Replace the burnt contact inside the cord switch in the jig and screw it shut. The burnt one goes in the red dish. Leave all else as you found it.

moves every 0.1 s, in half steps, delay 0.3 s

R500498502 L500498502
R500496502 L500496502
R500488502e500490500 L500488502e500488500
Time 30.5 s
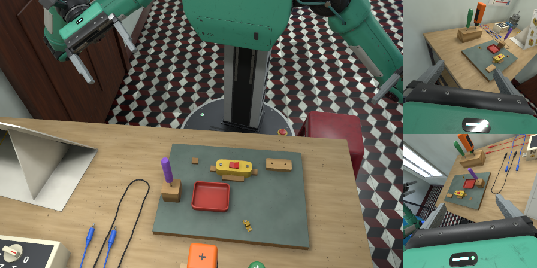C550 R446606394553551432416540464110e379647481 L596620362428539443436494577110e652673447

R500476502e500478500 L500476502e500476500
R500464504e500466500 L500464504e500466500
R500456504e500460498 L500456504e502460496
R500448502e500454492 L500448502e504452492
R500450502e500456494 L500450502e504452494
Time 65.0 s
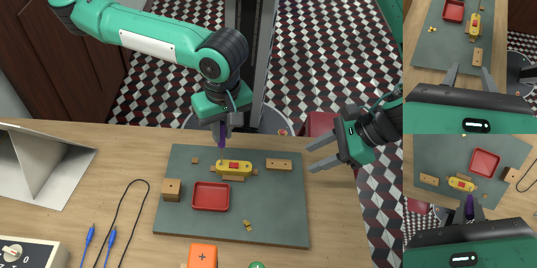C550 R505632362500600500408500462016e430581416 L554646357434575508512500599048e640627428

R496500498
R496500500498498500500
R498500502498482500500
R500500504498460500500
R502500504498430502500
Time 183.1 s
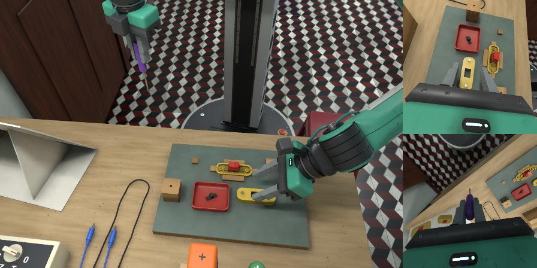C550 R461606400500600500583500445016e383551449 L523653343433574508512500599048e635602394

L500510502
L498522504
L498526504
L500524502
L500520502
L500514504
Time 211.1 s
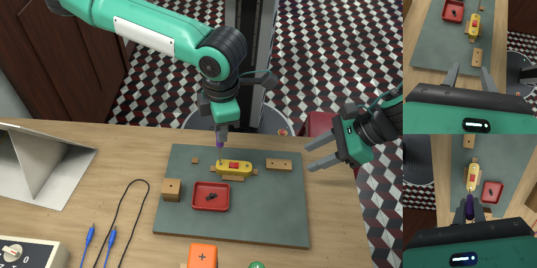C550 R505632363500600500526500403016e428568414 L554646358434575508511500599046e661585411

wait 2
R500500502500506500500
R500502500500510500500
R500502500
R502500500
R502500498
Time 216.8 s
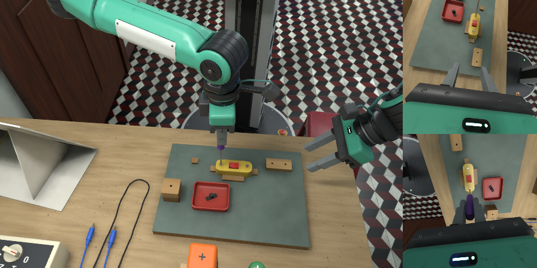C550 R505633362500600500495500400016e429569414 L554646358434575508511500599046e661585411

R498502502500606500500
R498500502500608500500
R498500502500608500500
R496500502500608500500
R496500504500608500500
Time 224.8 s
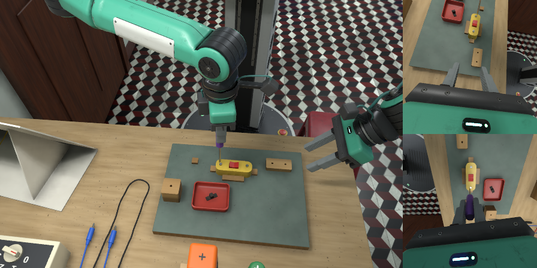C550 R505632363500600500505500400016e428568414 L554646358434575508511500599046e661585411

R502500498
hold
R500500498500504500500
R498500502500520500500
R498500506500540500500
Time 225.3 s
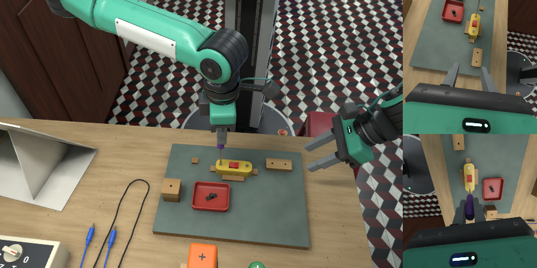C550 R505633362500600500500500400016e429569414 L554646358434575508511500599046e661585411

R498500504498570500500
R498500502498594500500
R498500502500606500500
R498500502500608500500
R498500502500608500500e506522502
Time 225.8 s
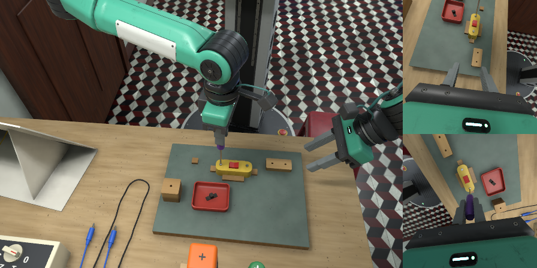C550 R505633362500600499460499408016e429570414 L554646358434575508511500599046e661585411

R498500502500608500500
R498500504500608500500
R498500504500608500500
R498500504500608500500
R498500504500608500500
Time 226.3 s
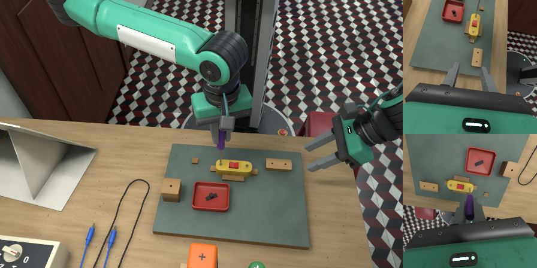C550 R505633362499600500401499486016e429574415 L554646358434575508511500599046e661585411

R498500504500608500500
R498500504500608500500
R498500506500608500500
R498500504500596500500
R498494504502526498500
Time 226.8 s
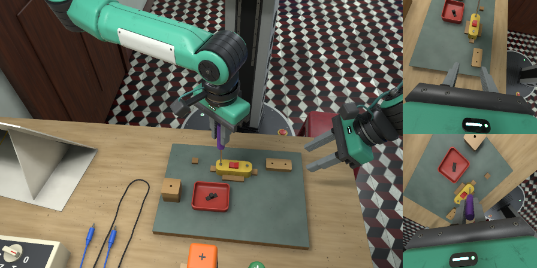C550 R504633362500600500437500578016e429578416 L554646358434574508511500599046e661585411

R498488502502456500500
R498488502500440500500
R500494502500452500500
R500496502500460500500
R500496504498460500500
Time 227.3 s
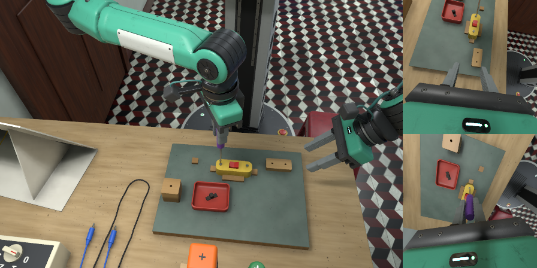C550 R504632362500600501460499592016e429580417 L554646358434575508511500599046e661585411

R500498504498460500500
R498498504500456500500
R498498502500428498500
R498498502500398498500
R498498504500386500500
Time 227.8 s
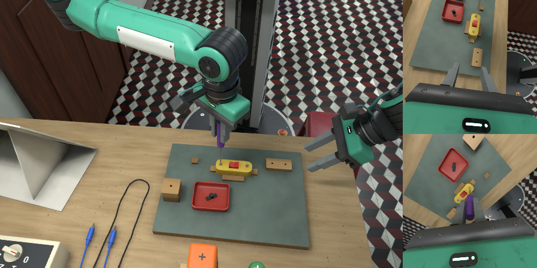C550 R505632362499600500427499569016e429577416 L554646358434575508511500599046e661585411

R500498504500384500500
R500498504500382500500
R498498502500382498500
R498498502500382498500
R498500504500382498500
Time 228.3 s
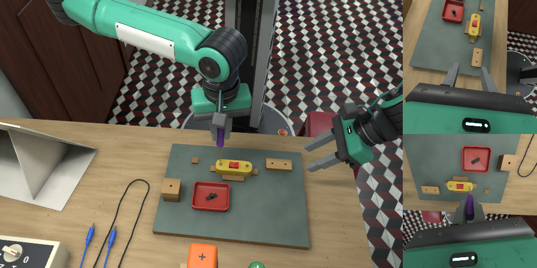C550 R505632362499600500403499478016e429573415 L554646358434575508511500599046e661585411

R500498504500382500500
R500498504498382500500
R500500504500382498500
R498500504500390498500
R498498502500432500500
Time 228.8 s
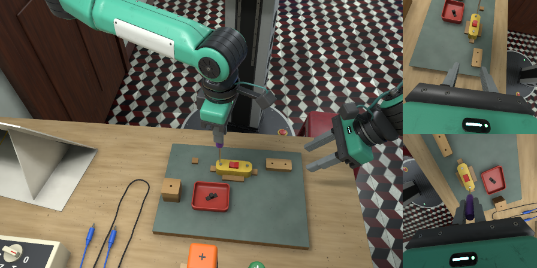C550 R505632362500600500467500406016e428570415 L554646358434575508511500599046e661585411

hold
R500498502500496500500
hold
hold
R498500504500504500500
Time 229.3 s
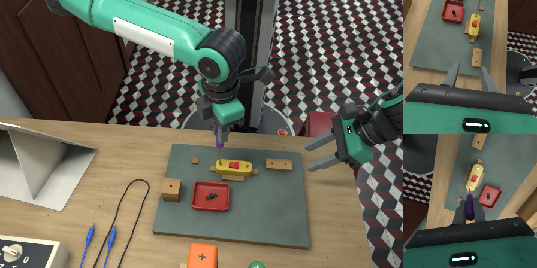C550 R505632363500600500540500408016e428568414 L554646358434575508511500599046e661585411

R500502504500506500500
R502502502
R502500500
R502500498
R502500498500504500500
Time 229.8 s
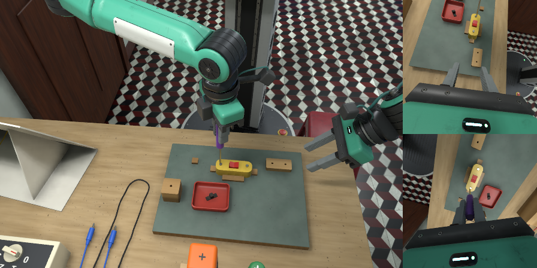C550 R505633363500600500539500408016e428568414 L554646358434575508511500599046e661585411

R500500502500520500500
R496500506498540500500
R496500504498566500500
R498502502500588500500
R498502500500600500500
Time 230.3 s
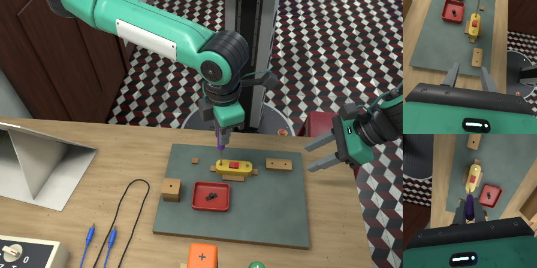C550 R505633362500600500528500404016e429568414 L554646358434574508511500599046e661585411

R498502500500598502500
R498498502500486500500
hold
hold
hold
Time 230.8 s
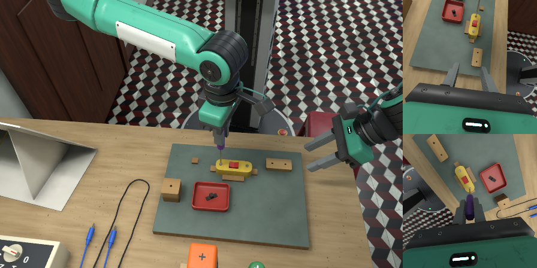C550 R505633362500600500457500410016e429570414 L554646358434575508511500599046e661585411

hold
R500494504
R500490502
R504482502500492500500
R508478502500478500500
R520484500500448500500
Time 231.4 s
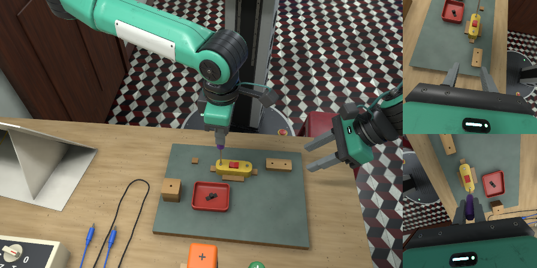C550 R505633362500600500478500402016e429570414 L554646358434574508511500599046e661585411

R530494498500420500500
R536498498500406500500
R538496498500402498500
R538496500500402498500
R534500500498408500500
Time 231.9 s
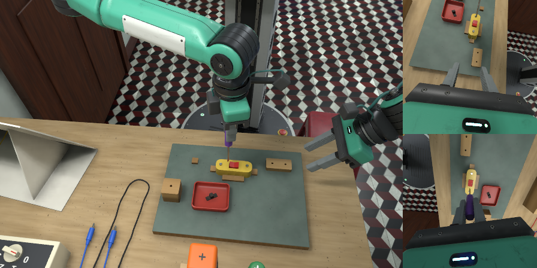C550 R511630361500600500525500403016e433567413 L554646358434575508511500599046e661585411

R526504500498432500500
R514506500500458500500
R506504502500480498500
hold
R498498504500500500500
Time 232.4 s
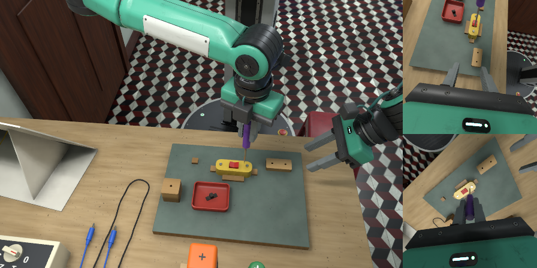C550 R520630360500600500586500448016e441566410 L554646358434574508511500599046e661585411

hold
hold
R500498502500496500500
R502500502500492500500
R500504502
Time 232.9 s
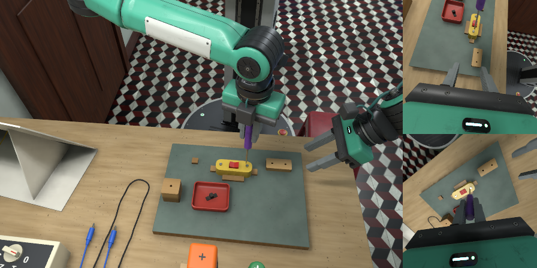C550 R520631361500600500588500453016e442566410 L554646358434574508511500599046e661585411

R500506502
hold
hold
R498502502
hold
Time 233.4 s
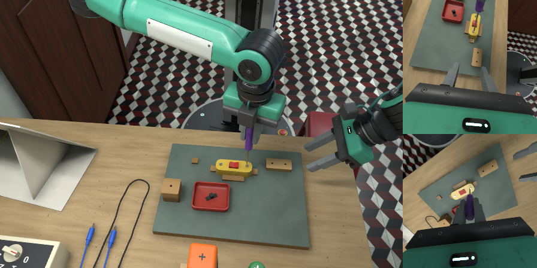C550 R521632360500600500590500456016e442566410 L554646358434575508511500599046e661585411

hold
R498500502500502500500
R498498502
R500498502498502500500
R502498504
R504498504
R504500502500504500500
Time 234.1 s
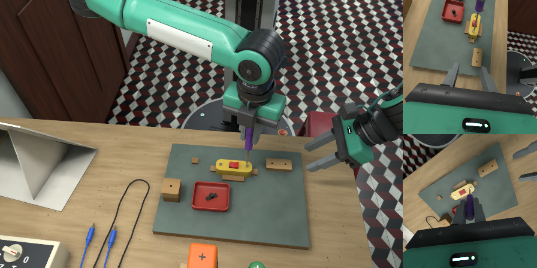C550 R520632360500600501590500455016e442566410 L554646358434575508511500599046e661585411

R500500502500518500500
R496500502500538500500
R496500502500572500500
R500500502500602500500
R500500502500614500500
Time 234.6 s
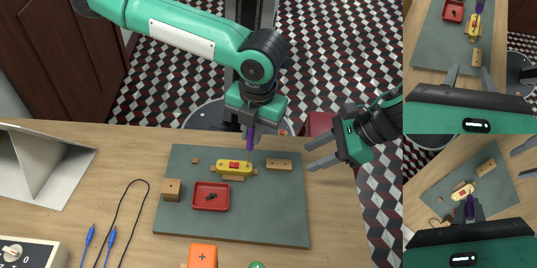C550 R521632360500600500584500446016e443567409 L554646358434574508511500599046e661585411

R500500502500616500500
R498500500500618500500
R498500502500618500500
R498500502500618500500e504520502
R498500502500618500500
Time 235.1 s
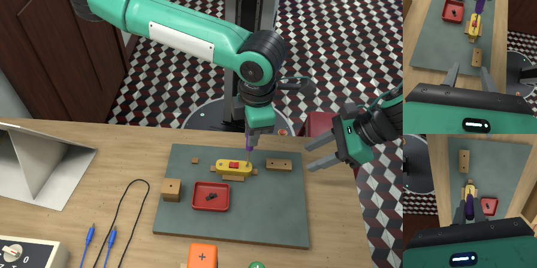C550 R521632360500600500502500400016e443568410 L554646358434575508511500599046e661585411

R498500502500618500500
R498500504500618500500
R496500504500618500500
R496500504502616500500
R498500504502616500500
